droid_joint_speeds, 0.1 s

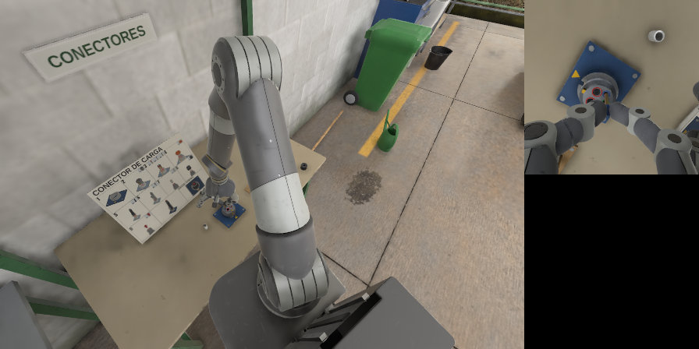R joints 17 38 14 126 -23 17 -39, 491 -15 114, 5 6 -100, 68 73 8, 0, tips 0 -17 175, 30 95 177, 0 7 178, -30 102 174. Torso joints 902. Base. Camera 1 115 943, 50 -34 -80, -57 -82 0

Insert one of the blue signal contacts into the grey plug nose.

[-0.03, 0.06, -0.04, -0.02, 0.00, -0.06, 0.03, 1.00, 0.000, 0.000, 0.000, 0.000, 0.000, 0.000, 0.000, 0.000, 0.000, 0.000, 0.000, 0.000, 0.000, 0.000, 0.000, 0.00]
